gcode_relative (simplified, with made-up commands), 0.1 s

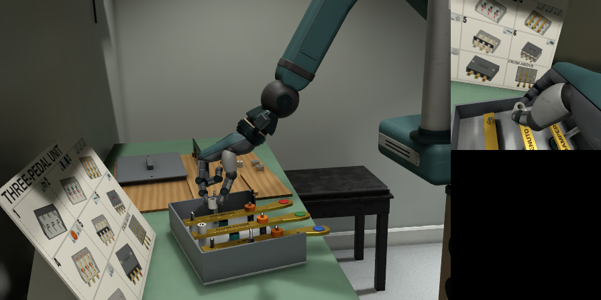R 21 585 906, -36 19 -91, 46 89 0, 4, tips 16 33 124, 16 60 125, 7 45 63. Base. Camera -911 671 1261, 96 -12 -27, -13 -99 -4

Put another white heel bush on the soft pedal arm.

G91 G1 X-10.2 Y2.1 Z-9.0 A0.0 B-0.4 C1.0 S0.0
